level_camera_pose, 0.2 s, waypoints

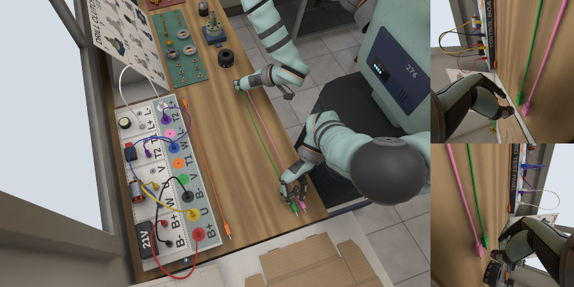R 67 704 581, -24 71 67, -94 0 -34, 11, tips 12 23 104, 13 56 105, 5 37 62. L 192 704 187, 22 71 -67, 95 0 32, 11, tips 13 -22 105, 13 -56 105, 6 -36 62. Base. Camera 746, -3 89 45, 100 3 0
R517676395476571567406500466011t500500500i500500500m500500500 L548676297522571433595500532011t500500500i500500500m500500500 B500500500

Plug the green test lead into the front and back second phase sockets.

R516676395476571567406500466011m500499498 Li500499501
